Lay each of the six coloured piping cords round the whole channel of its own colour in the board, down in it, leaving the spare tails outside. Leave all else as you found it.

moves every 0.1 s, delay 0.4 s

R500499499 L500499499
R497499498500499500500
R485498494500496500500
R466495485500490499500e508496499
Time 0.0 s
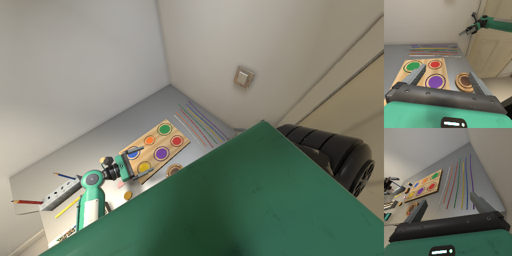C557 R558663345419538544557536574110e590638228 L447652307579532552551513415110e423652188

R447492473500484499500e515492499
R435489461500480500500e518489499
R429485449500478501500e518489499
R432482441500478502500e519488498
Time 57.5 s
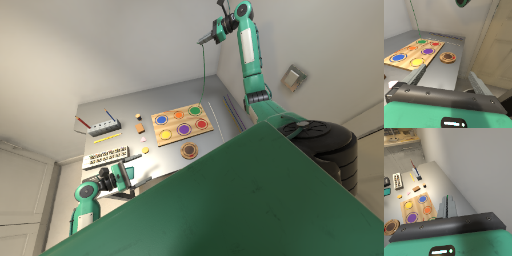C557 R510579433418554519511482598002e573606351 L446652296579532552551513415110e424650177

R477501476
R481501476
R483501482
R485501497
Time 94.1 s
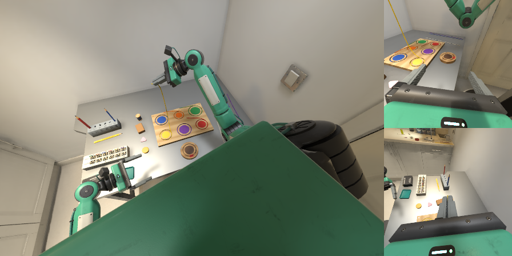C557 R456599378413549497481471594002e551634329 L446652296579532552551513415110e424650177

R491504499
R489503498499501499500
R487503497
R486502494
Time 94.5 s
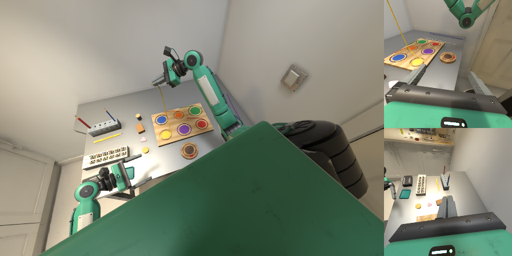C557 R454600378413549497481471594002e550634329 L446652296579532552551513415110e424650177

R486501491
R487500487500501500500
R489500484
R490502483500501500500
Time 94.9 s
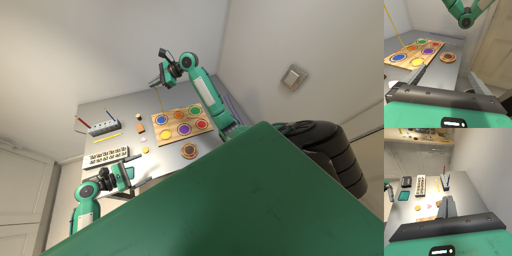C557 R449602378413549497481472594002e548634329 L446652296579532552551513415110e424650177

R490503483
R488506485
R487509486499500500500
R486511485499501500500
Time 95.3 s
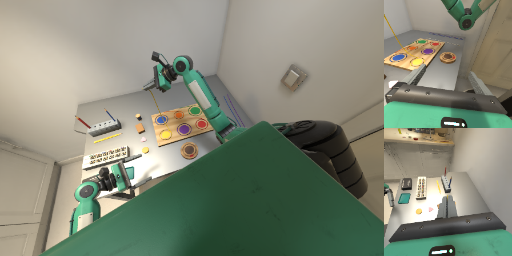C557 R444602372413550498482472594002e544636327 L447652296579532552551513415110e424650177

R486511481
R487510472
R490510465500501499500
R495510460
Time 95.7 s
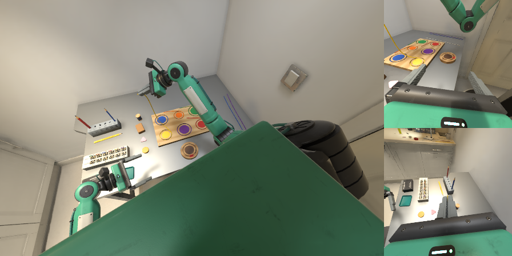C557 R438606367413550498483473595002e542638324 L446652296579532552551513415110e424650177

R500510460
R507512464499501500500
R513515470498502499500
R518517476498503498500
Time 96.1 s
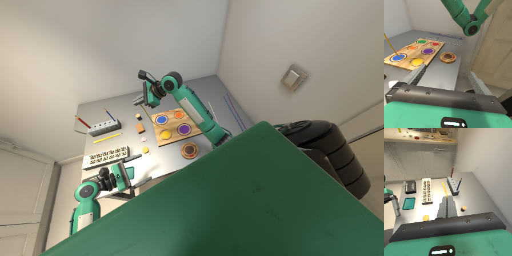C557 R433610355414550500484473595002e540642317 L447652296579532552551513415110e424650177

R522517479498503498500
R526516483498503498500
R528516487498503498500
R529515494498503498500
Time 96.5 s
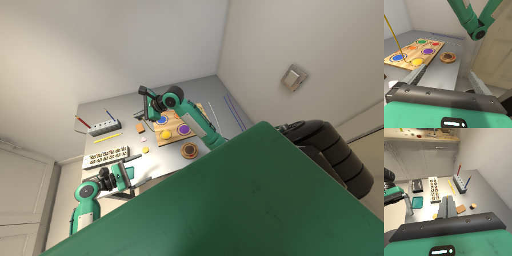C557 R436616341414551501486475596002e544648306 L446652296579532552551513415110e424650177

R530514500498503499500
R529513506498503499500
R526512511498503498500
R523512515498503498500
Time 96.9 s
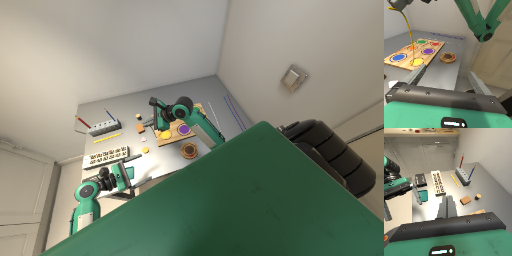C557 R447623335416554503490478597002e554651296 L446652296579532552551513415110e424650178

R520512518498503498500
R518514521498503498500
R515514522498503498500
R511515524498504498500
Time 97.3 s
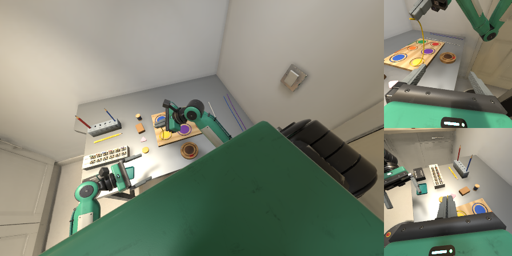C557 R458629338417556505494481598002e565652291 L446652296579532552551513415110e424650178

R508516524499504499500
R505517525499504499500
R502517526498503498500
R497516526498503498500
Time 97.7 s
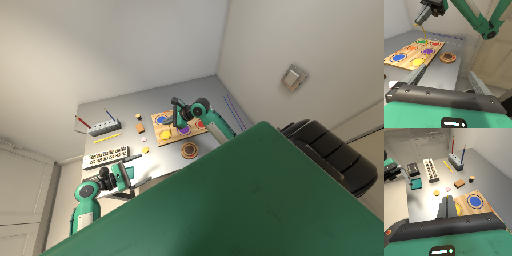C557 R465635347419558507497484599002e571651291 L446652296579532552551513415110e424650178

R493516526498503498500
R488515524499504499500
R484515522499504499500
R480515519499503498500
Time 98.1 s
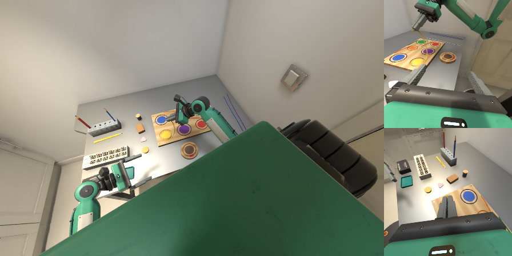C557 R466642358421560509502487599002e571650294 L446652296579532553551513415110e424650178

R478515516498503498500e479498513
R476516511498503498500
R475517507498504498500
R473518502499504499500
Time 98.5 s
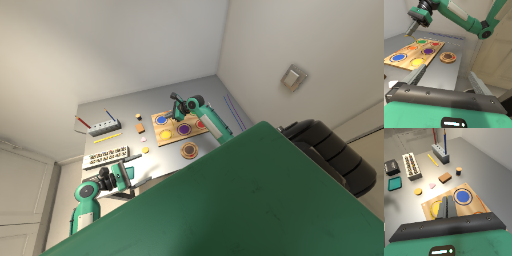C557 R461650368422562512507489599002e564650298 L446652296579532552551513415110e424650177

R474519497499504499500
R476518493498503498500
R479518491498503498500
R483518490498504498500
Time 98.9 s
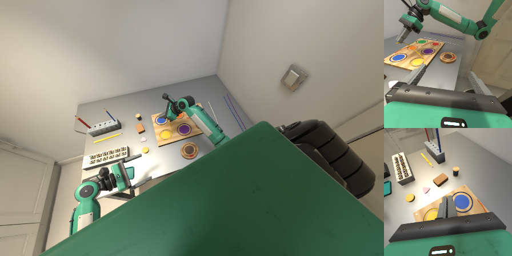C557 R450657373424564513511493599002e555649302 L446652296579532552551513415110e424650177

R487518489498504498500
R489518488498504498500
R492517490498504498500
R497515496498504498500
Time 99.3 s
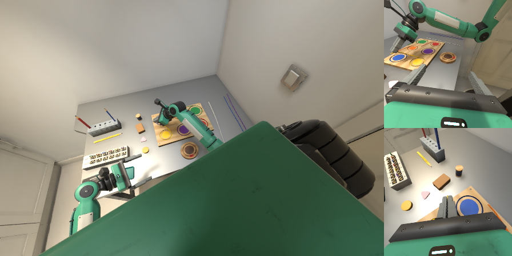C557 R440665370427566515515495599002e546650299 L446652296579532552551513415110e424650177

R501512504498504499500
R503509509498503499500
R503507511498502499500e499497510
R502507510
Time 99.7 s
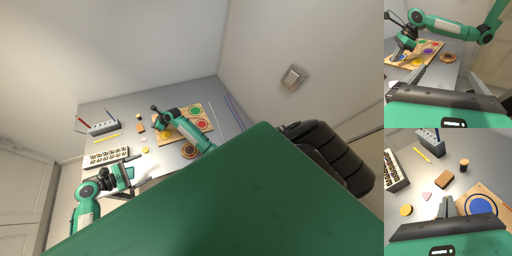C557 R436673366430569517521497598002e541651294 L446652296579532552551513415110e424650178

R501508507500501500500
R501507504
R500505501
R500502500
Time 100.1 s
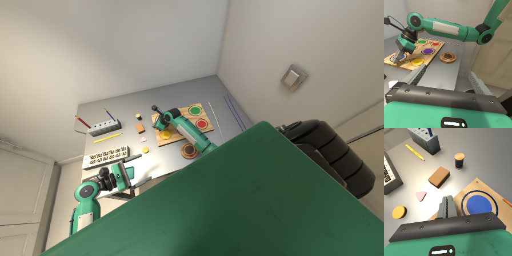C557 R437677370431571518525500597002e540651295 L446652296579532552551513415110e424650177

hold
hold
hold
R501499499500500500513
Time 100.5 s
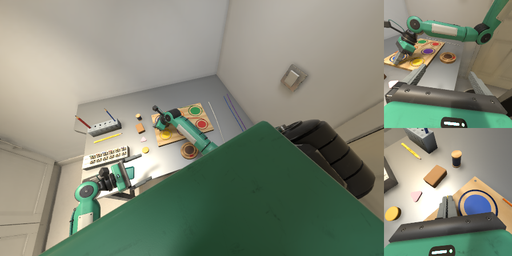C557 R437680372431571518525500597002e540651296 L446652296579532553551513415110e424650177

hold
hold
hold
hold
hold
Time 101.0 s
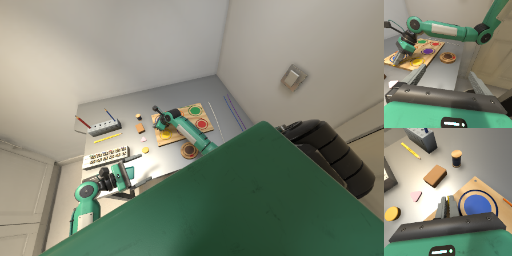C557 R437680372432571518525500597015e540651296 L446652296579532552551513415110e424650177

R504491501
R509483503
R518477507
R526476511500502500500
R535481517500507500500
R542489521500511500500e522502499
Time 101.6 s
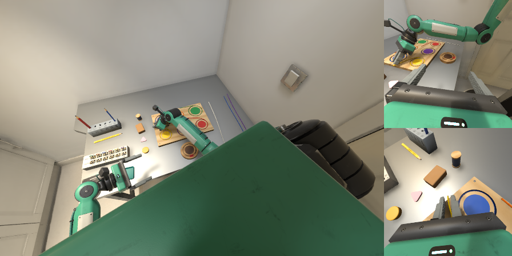C557 R438678372432571518525500597015e540651296 L447652296579532552551513415110e424650177

R548496523500512500500
R550499524500513500500
R550500524500513500500
R550501524500513500500e521500495
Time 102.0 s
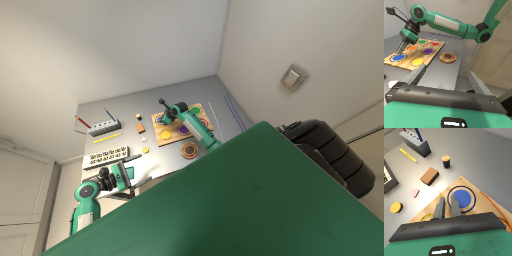C557 R449670378433571523532500595015e545651297 L446652296579532552551513415110e424650177

R550501525500513500500e518500495
R551501525500513500500e504503489
R551501524501513500500e500503489
R550501523501513500500e506501493
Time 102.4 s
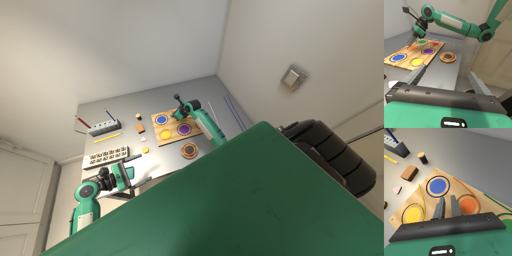C557 R470669388438571534549500587015e555652295 L446652296579532552551513415110e424650177

R550500524500514500500e501501496
R552501524500514499500e493501496
R551501523500513499500
R551501523500513500500
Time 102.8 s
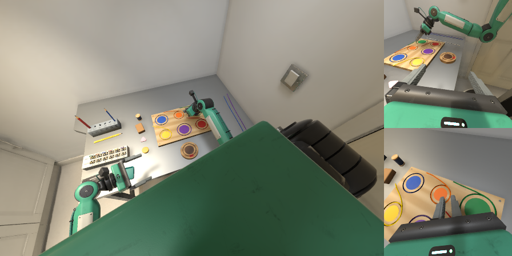C557 R492670398445570545564500577015e559652291 L446652296579532552551513415110e424650177

R552501524500513500500e492500504
R551500524500514500500
R550501523500514499500
R551500523501513499500
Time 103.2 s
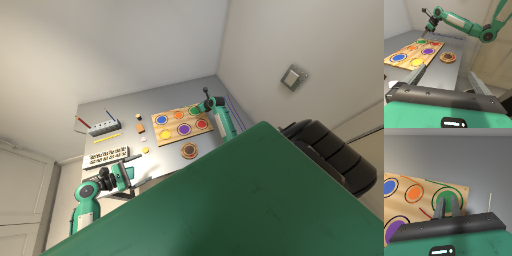C557 R513671408455571555577500563015e560653290 L446652296579532552551513415110e424650178

R552500523501513500500e493497514
R552500523500513500500e490496516
R548500521500513500500e497495517
R546500520500512499500e503494517
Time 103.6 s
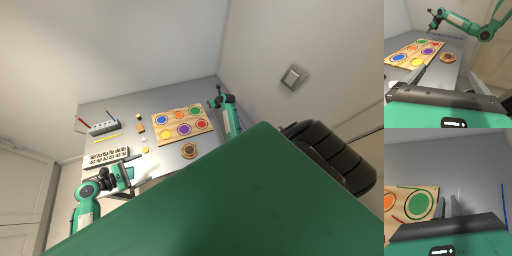C557 R538672419468571563589500545015e559652293 L446652296579532552551513415110e424650177

R540500517500510499500e493495517
R533499514500509499500e489495516
R524499510500507500500
R517499507500505500500
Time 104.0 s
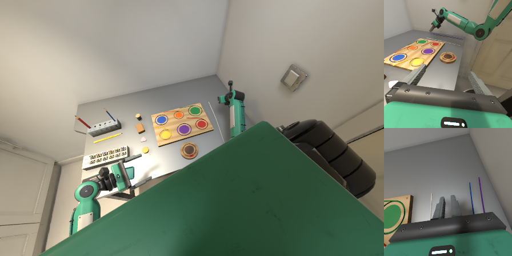C557 R556672427478571567595501530015e557650298 L446652296579532552551513415110e424650177

R510499503
hold
hold
hold
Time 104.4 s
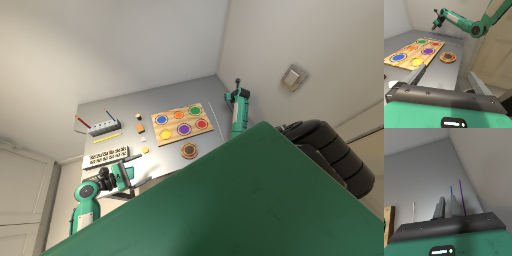C557 R569673433486571569598500519015e556648305 L446652296579532552551513415110e424650177

hold
hold
R499498499
hold
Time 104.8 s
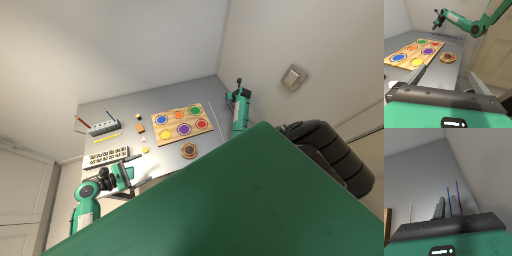C557 R570673434487571569598500518015e556648306 L446652296579532552551513415110e423650177

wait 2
R498504505501501500500
R497509512
R496515519500501500500
R496517523
R496518520500501500500
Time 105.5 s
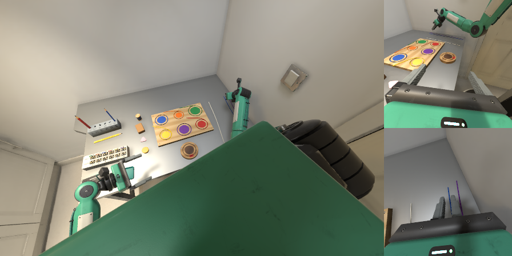C557 R570673434487571569598500518015e556648306 L446652296579532552551513415110e424650177

R498516514
R499514507
R499510502
R499505499
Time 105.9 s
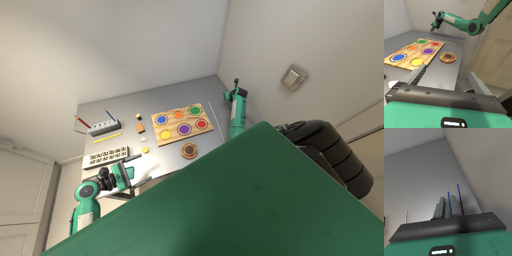C557 R568679441488571570599500517015e555645312 L446652296579532552551513415110e424650177

R500501499
hold
R500501499500501500495
hold
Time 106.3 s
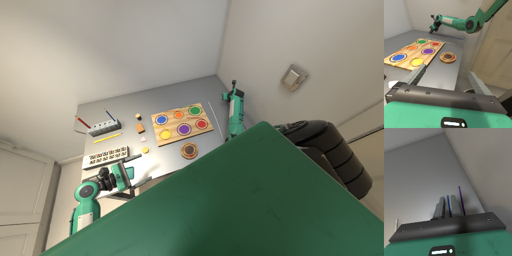C557 R568685445488571570599500516015e554643316 L446652296579532552551513415110e424650177

R500501499500500499495
R500501499500500499497
R501501499
R502501499499500500497
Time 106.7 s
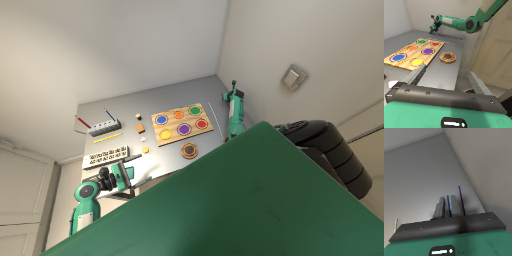C557 R568685446489570570599500516014e554643316 L446652296579532552551513415110e424650178

hold
R502501499500500500500
hold
hold
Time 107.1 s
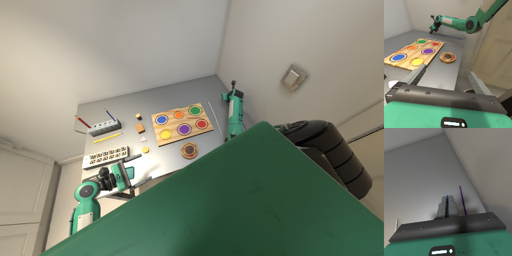C557 R568685446489570570599500516005e554643316 L446652296579532552551513415110e424650178

R501487498500500499504e502500500
R501472497e502501498
R499461495501496499500
R496460491502491499500
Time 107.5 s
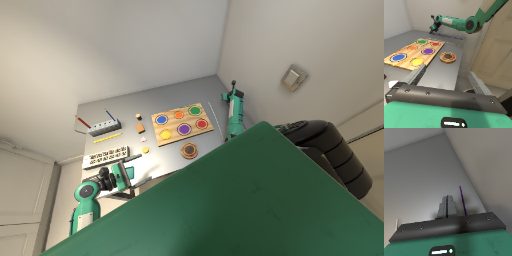C557 R567685446489570570599500516002e554643316 L446652296579532552551513415110e424650178

R495458489504489498500
R495457488504489498500
R495456487504489498500e515501496
R495454486504489498500e516499497
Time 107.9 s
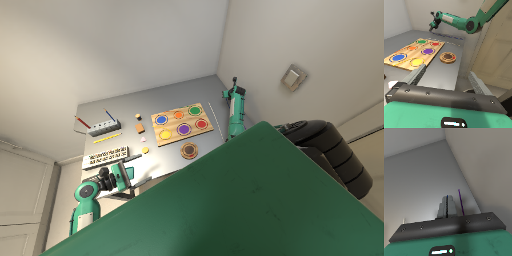C557 R567676444488570570598499518002e555643315 L446652296579532552551513415110e423650177

R495453485504491498500e512499498
R495452485504494498500e508499500
R495451485504495498500
R496451485503495498500
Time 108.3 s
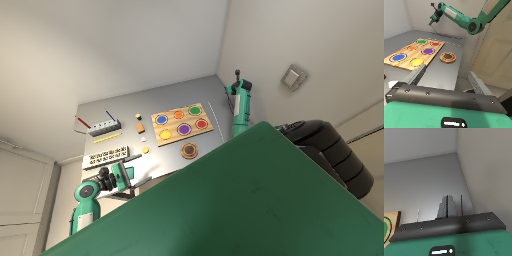C557 R565657439478567571594494534002e561644312 L446652296579532552551513415110e424650177

R498451485503497498500
R499451487504500498500e504495508
R499451488504500498500e506494510
R499452489504498499500e508491513
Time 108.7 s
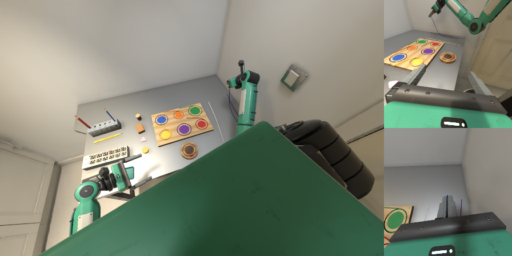C557 R563639434474564573590489541002e563644311 L446652296579532552551513415110e423650177

R500453490504497500500e507490516
R502454490e506489517
R505461483502500501500e505492511
R508467475503500501500e506497503
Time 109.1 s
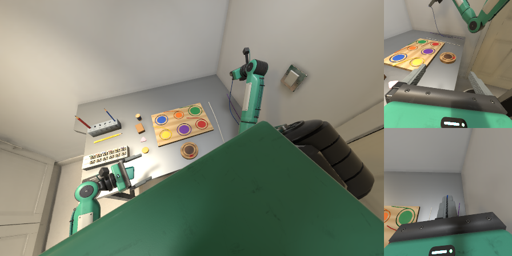C557 R563619429475561575589484543002e566642314 L446652296579532552551513415110e424650177

R508468472503499501500e507498501
R508467474503499501500
R507468476
R506471477
